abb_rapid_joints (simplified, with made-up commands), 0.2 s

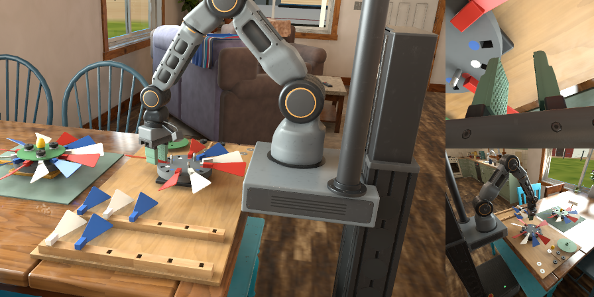R joints 4 35 115 0 31 20, 467 -32 870, 0 0 -100, 42 91 0, 30. Torso joints 530. Base. Camera 78 1111 1353, 15 -92 -35, -98 -18 4
MoveAbsJ [4.5,34.7,115.0,0.1,30.5,20.2], v10, fine, tool0;
g_MoveTo 29.7;
Set_torso [530.0];
Set_base [0.0,0.0,0.0];

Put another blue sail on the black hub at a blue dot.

MoveAbsJ [-4.5,34.2,115.9,1.6,30.3,45.9], v400, fine, tool0;
